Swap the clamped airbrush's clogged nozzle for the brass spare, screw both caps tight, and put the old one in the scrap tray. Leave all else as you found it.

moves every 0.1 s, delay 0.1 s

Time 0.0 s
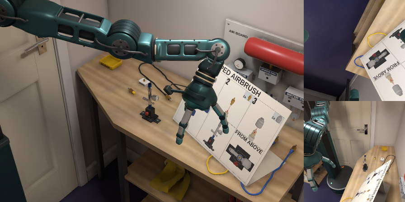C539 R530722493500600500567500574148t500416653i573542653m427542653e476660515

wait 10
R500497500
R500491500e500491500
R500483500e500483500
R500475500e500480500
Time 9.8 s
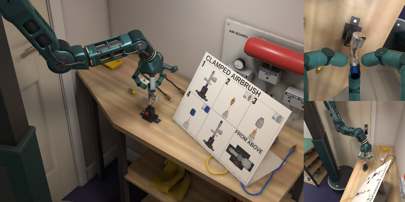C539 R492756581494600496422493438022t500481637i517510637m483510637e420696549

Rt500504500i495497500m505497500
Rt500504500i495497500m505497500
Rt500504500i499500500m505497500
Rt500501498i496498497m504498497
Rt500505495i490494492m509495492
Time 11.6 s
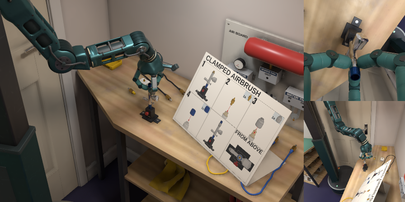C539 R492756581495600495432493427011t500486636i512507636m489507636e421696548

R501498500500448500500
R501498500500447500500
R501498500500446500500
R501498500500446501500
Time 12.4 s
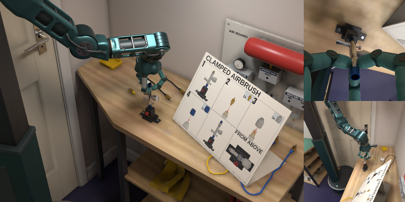C539 R493756581506600496573493433011t500486636i512507636m489506636e440684552

R501498501499447500500
R501498501499447501500
R501498501499446500500
R501498500499446500500
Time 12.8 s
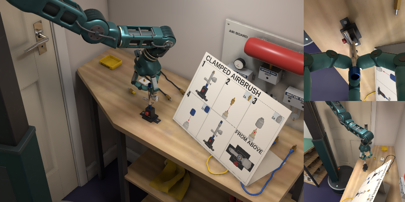C539 R493756581507600501600493502011t500486636i512507636m489506636e449674558

R500498500499447500500
R500498500499446500500
R500498500499446499500
R500498500499447499500
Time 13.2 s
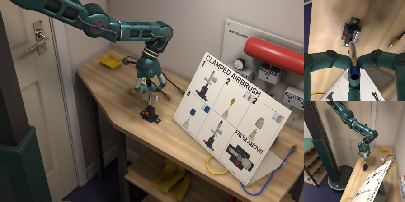C539 R493756581504600506570493571011t500486636i512507637m489506636e448672564

R500498500499447499500
R500498500499447499500
R500498500500447499500
R500498500500446499500
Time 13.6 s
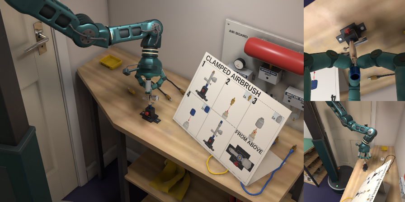C539 R493756581499600507501493600011t500486636i512507637m489506636e439681564

R500498500500446499500i479487480
R500499500500447499500
R500499500500447499500
R500499500500447499500
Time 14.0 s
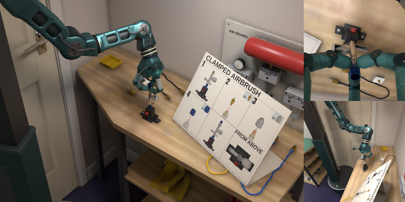C539 R493756581494600505431492572011t500486636i512507637m489506636e428690559

R500499500500447499500
R500499500501449500500
R501498500501458500500
R501498500500469499500
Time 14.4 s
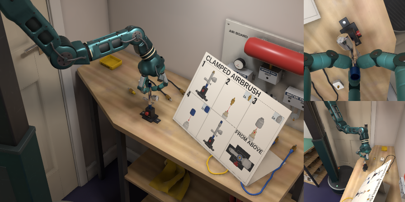C539 R492756581492600500401492507011t500486636i512507637m489506636e421695553

R501498500500483499500
hold
hold
hold
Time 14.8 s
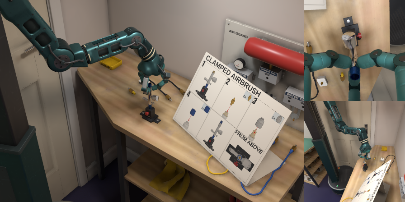C539 R492756581494600499401493485011t500486636i512507637m489506636e419696551

R500500500500500500500
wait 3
R500500500500500500500
hold
hold
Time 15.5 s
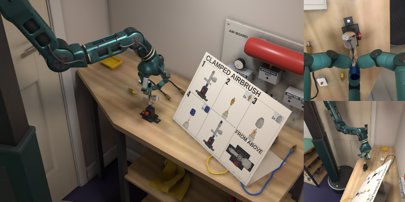C539 R492756581494600499401494485011t500486636i512507637m489506636e419696551

hold
R501499500500503501500t500511492i485490486m515491487
R501499500500508501500t500503498i495497497m505497497
R501499500500516501500t500499500i500500501m499500500
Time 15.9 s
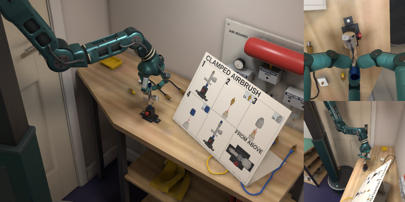C539 R492756581493600500401493488011t500486636i512507637m489507636e419696551

R501499500499526500500t500498500i501501500
R500499500499539500500t500498500i501501500m499501500
R500500500500550500500t500497500i502501499m499501499
R500500500500556500500t500496500i504502499m496503499
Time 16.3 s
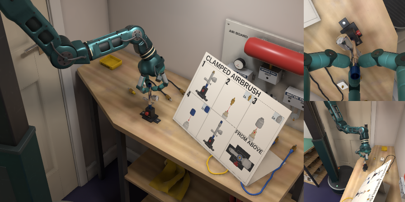C539 R493756581494600502405493531016t500484636i514508638m487508637e421695553

R500500500499557500500i504502499
R500500500499557501500
R500500499499556501500
R500500499500556500500
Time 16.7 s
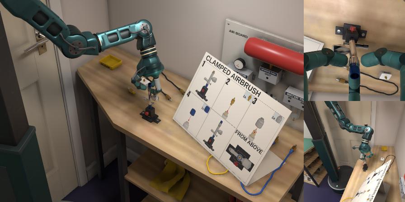C539 R493756582497600507449493586023t500480636i517510636m483510636e429689560

R500500500500556500500
R500500500500556501500
R500499500500556501500i499500500
R500499499500557501500
